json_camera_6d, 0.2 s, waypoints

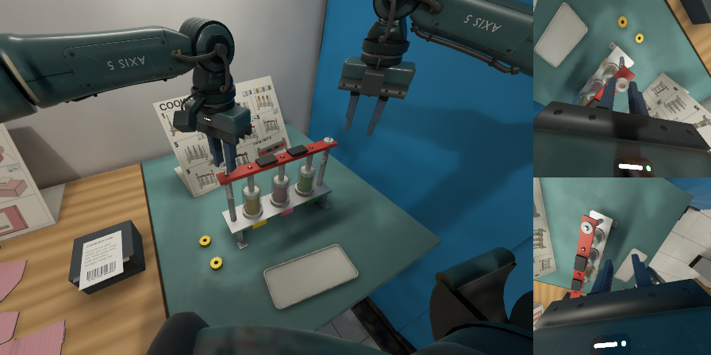R 191 -106 447, 0 75 66, 90 29 -33, 33. L -85 -30 444, 0 75 67, -85 -36 39, 22. Base. Head -19 41. Camera 512, 0 -75 -66
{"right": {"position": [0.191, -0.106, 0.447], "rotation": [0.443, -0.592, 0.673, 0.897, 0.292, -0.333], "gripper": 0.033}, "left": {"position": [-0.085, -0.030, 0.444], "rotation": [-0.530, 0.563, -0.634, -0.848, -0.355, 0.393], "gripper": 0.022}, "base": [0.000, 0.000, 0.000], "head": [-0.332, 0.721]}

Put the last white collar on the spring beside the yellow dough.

{"right": {"position": [0.191, -0.106, 0.447], "rotation": [0.443, -0.592, 0.673, 0.897, 0.291, -0.333], "gripper": 0.033}, "left": {"position": [-0.086, -0.026, 0.448], "rotation": [-0.530, 0.563, -0.635, -0.848, -0.355, 0.393], "gripper": 0.015}, "base": [0.000, 0.000, 0.000], "head": [-0.334, 0.721]}
